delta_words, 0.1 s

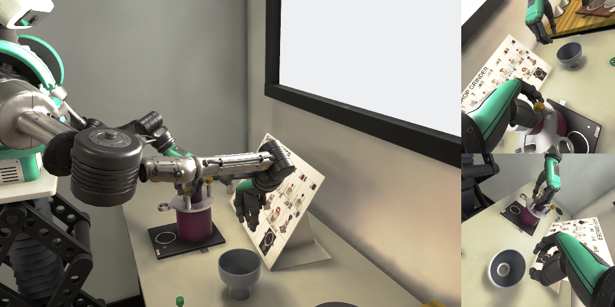R 33 455 750, 0 100 0, -37 0 93, 30, tips 14 24 124, 24 69 125, 6 69 126, -10 40 66, -22 39 59. L -140 462 939, 0 100 0, -97 0 23, 15, tips 19 -33 124, 24 -62 125, 6 -64 124, -10 -41 57, -21 -40 52. Base. Camera 651, -1 35 94, 100 2 0

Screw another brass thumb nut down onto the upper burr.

R right 0 open 1t500500500i500499500m500500500r500500500l500500500 L right 1 up 2 away 1 cw 11 close 14t496474489i498513496m500508497r500499499l500499499 B500500500
